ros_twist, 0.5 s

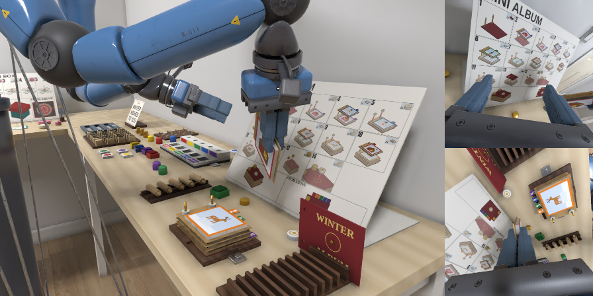R 620 -141 185, -3 34 -94, -92 -37 -10, 7. L 497 86 196, 92 10 -39, 25 -90 35, 88. Base. Camera 632 -674 317, -18 95 -26, 98 18 -2

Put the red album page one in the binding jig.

right_twist: {linear: {x: -0.111, y: 0.229, z: -0.052}, angular: {x: 0.66, y: 0.69, z: -0.44}}
right_gripper: {position: 0.007}
left_twist: {linear: {x: 0.000, y: 0.000, z: 0.000}, angular: {x: 0.00, y: 0.00, z: 0.00}}
left_gripper: {position: 0.088}
cmd_vel: {linear: {x: 0.000, y: 0.000}, angular: {z: 0.000}}
